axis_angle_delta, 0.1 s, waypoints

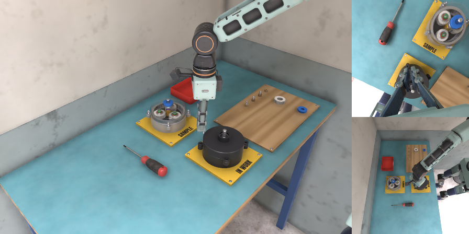R 554 130 988, 1 0 -100, 71 -70 1, 7. Base. Camera 83 720 1583, 56 -57 -60, -72 -70 -1

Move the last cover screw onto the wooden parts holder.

position: 0.9 -9.0 1.3; rotation: 0.78 0.23 -0.59 0.3; gripper: 0.0
base: 0.0 0.0 0.0
